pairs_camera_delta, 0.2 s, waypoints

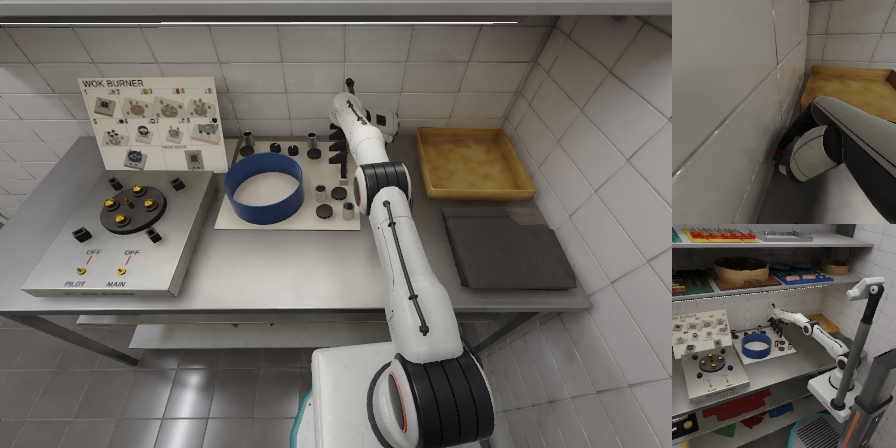R 168 -362 1136, 3 1 100, 100 0 -3, 1, tips 22 50 175, 23 82 176, 9 63 90, -14 59 80, -31 59 73. Base. Camera 711, 0 -61 -80

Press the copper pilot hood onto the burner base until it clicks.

position x=+1 y=+5 z=-10 rotation rx=-0.3 ry=+0.2 rz=+0.0 grip=-1 thumb thumb_x=+3 thumb_y=+29 thumb_z=-11 index index_x=+4 index_y=-26 index_z=-11 middle middle_x=+0 middle_y=+1 middle_z=-1 ring ring_x=+0 ring_y=+1 ring_z=-1 little little_x=+0 little_y=+1 little_z=-1 | base forward=+0 left=+0 turn_left=+0.0
